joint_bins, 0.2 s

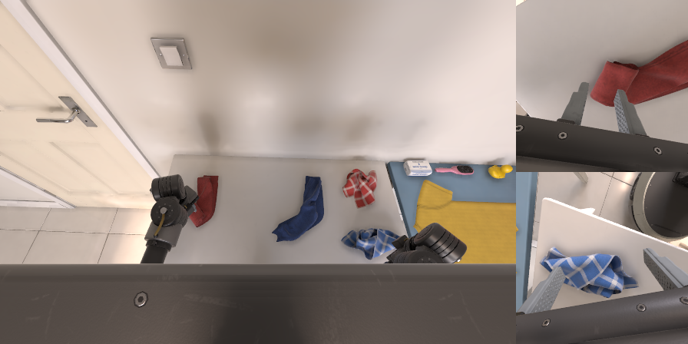R joints -15 -8 36 117 12 -101 -79, 236 -421 862, 0 0 -100, -51 86 0, 110. L joints -2 2 -9 98 21 -96 40, 395 250 827, 0 0 -100, 79 -61 0, 37. Torso joints 929. Base. Head 0 60. Camera 117 0 1608, 50 0 -87, 0 -100 0

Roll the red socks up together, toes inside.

128 128 128 128 128 128 128 255 126 124 140 130 97 130 146 86 128 128 128 128 128 128
